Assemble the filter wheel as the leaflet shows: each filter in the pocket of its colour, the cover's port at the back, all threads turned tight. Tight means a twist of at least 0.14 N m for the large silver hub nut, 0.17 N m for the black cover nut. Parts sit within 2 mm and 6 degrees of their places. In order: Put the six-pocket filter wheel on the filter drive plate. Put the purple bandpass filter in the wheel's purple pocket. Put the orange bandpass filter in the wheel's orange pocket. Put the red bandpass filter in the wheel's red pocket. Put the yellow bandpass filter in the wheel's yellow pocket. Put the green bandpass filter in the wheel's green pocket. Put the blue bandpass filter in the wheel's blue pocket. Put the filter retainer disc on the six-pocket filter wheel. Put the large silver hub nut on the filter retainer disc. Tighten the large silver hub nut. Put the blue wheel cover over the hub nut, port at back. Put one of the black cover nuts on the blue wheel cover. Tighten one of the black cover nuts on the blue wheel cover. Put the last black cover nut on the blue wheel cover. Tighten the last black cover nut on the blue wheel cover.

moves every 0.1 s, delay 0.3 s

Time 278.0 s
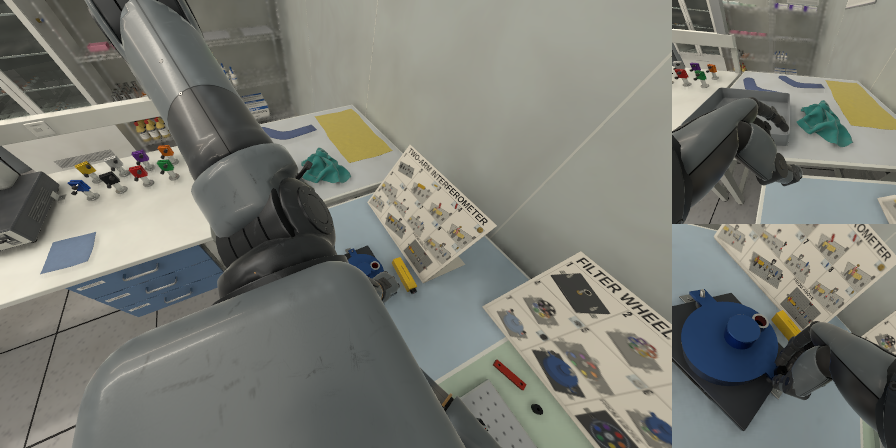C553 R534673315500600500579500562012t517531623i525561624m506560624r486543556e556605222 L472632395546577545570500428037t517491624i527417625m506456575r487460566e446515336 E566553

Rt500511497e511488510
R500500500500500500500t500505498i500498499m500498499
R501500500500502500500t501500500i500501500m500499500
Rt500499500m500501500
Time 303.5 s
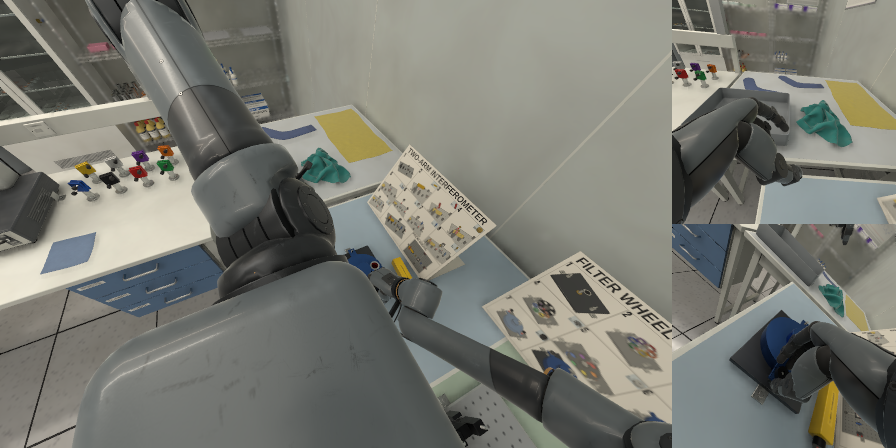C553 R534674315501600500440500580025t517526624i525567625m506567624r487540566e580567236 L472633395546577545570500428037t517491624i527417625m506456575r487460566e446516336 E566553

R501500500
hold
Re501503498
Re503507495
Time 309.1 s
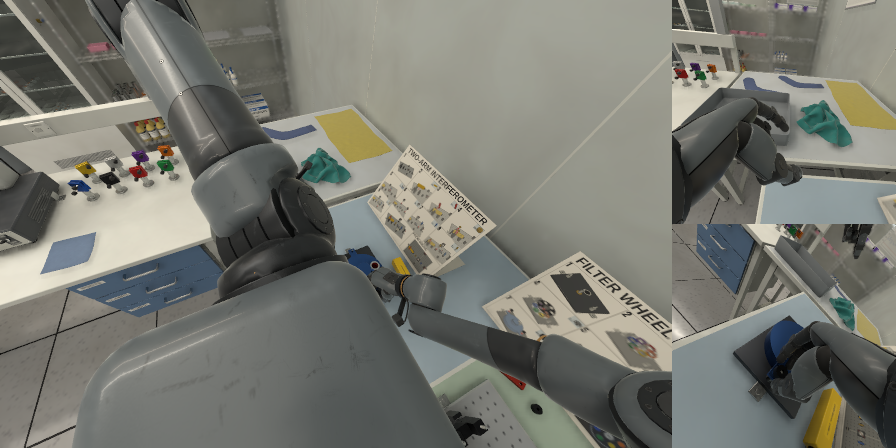C553 R535674315500600500435500576025t517526623i525568625m506567625r487540567e577563240 L472633395546577545570500428037t517491624i527417625m506456575r487460566e446516337 E566553

R500500500500503500500t500504500
R500500499500504500500t500504500i500495500m500495500e504507495
R500500499500503500500t501500500i500499500m500499499e502504497
R500500499500503500500t501509498i500496499m500496498r500500499e502504497
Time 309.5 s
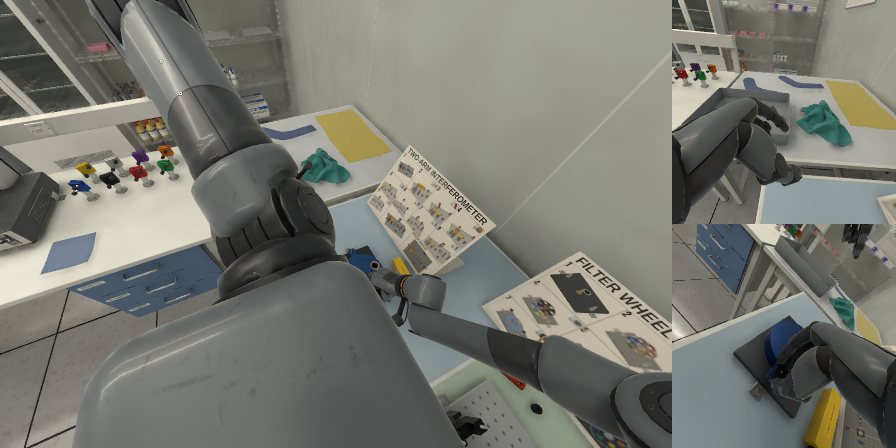C553 R535674315500600500436500577020t517528623i525565625m506564625r487540567e578564239 L472633395546577545570500428037t517491624i527417625m506456575r487460566e446516336 E566553

R500500500500504500500t502518494i499491497m500491496r500500497
R500500500500504500500t502525491i499488496m500488495
R499500500500504500500t503523492r500500497
R498500500500518500500t502518494i499490497m500491497r500500497
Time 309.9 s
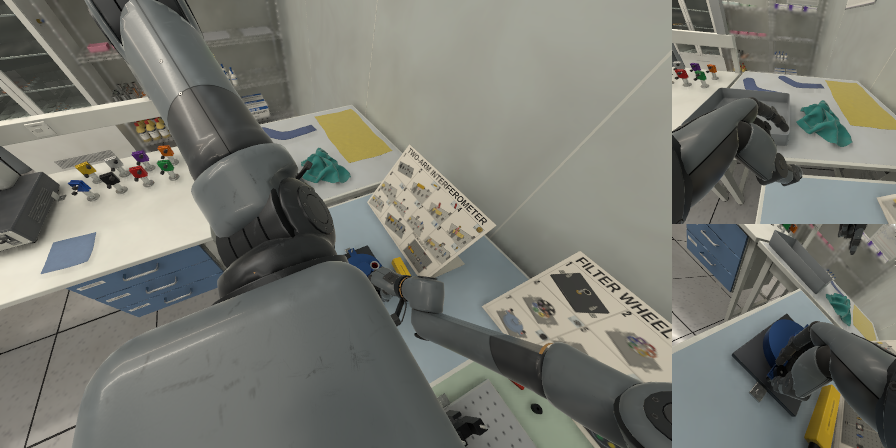C553 R534674315500600500440500580015t517531623i525563625m506561624r487540566e579566238 L472632395546577545570500428037t517491624i527417625m506456575r487460566e446516336 E566553

R498500500500537500500t502516495i499491497m500493497r500500497e510547462
R499500500500548500500t503517494r500500497
R499500501500551500500t503518494r500500497e483553473
R500500501500552500500
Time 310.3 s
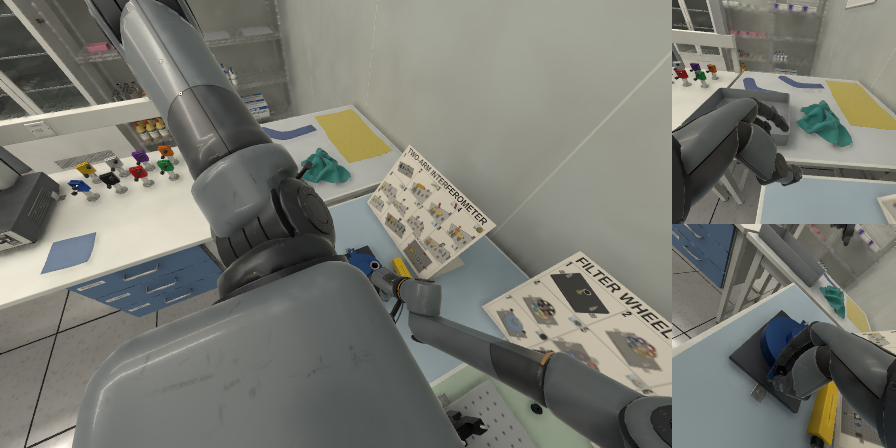C553 R534674315500600500459500591012t516531623i525561624m506559624r487540562e582576229 L472633395546577545570500428037t517491624i527417625m506456575r487460566e446516336 E566553

R499500502500552499500t502517495r500501497e464536497
R500500502499552499500t503516495
R500500502499550499500i499492498e454522512
R500500501500534499500m500494498r500501499
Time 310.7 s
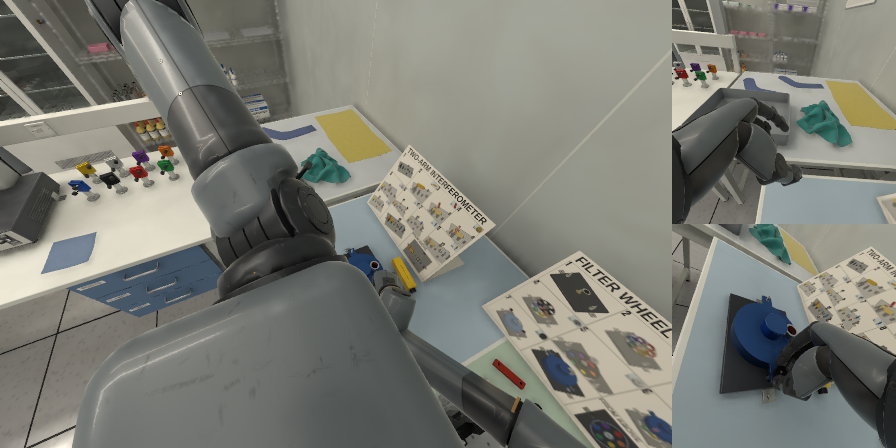C553 R534674316499600500533500594013t516531623i525561624m506559624r487540559e572596222 L472632395546577545570500428037t517491624i527417625m506456575r487460566e446515337 E566553

R499499501500514499500i499493498
Rt502515495r500501499
hold
Rt502514496i500494498m500495498r500501500
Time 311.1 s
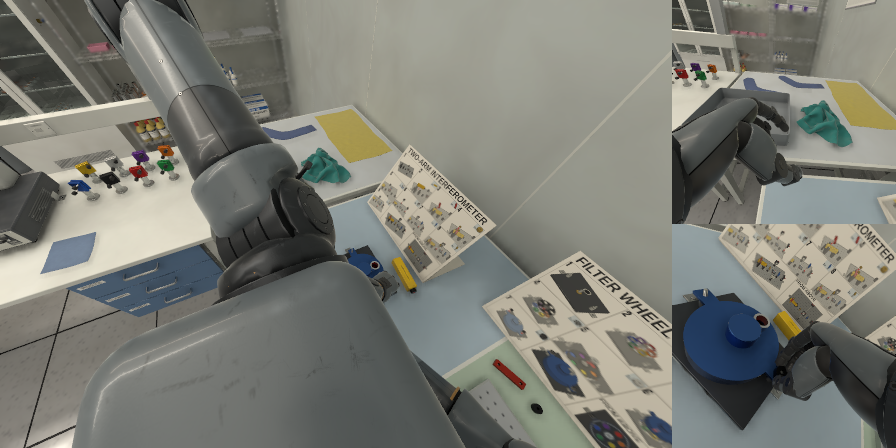C553 R534673316500600500580500560013t516531623i525561625m506559624r487542557e559602225 L472632395546577545570500428037t517491624i527417625m506456575r487460566e447515336 E566553

Re503494504
Re507489508
Rt502513496e509487510
Rt501506498i500497499m500498499
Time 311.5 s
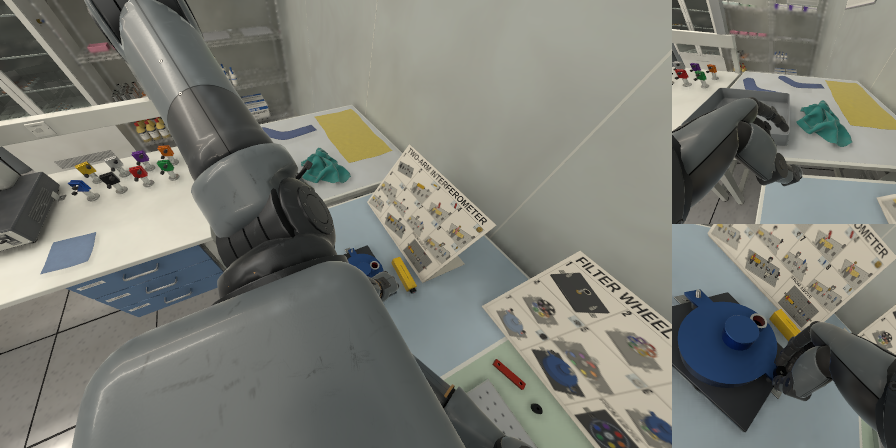C553 R534673316500600500581500559013t516531623i525561625m506559624r486543556e558602225 L472632395546577545570500428037t517491624i527417625m506456575r487460566e446515337 E566553

R500500501500502501500t501500500i500501500m500501500
Rt500499500
R499500501500501500500t500499500i500502500m500502500
Rt500499500i500502500m500502500e497503498
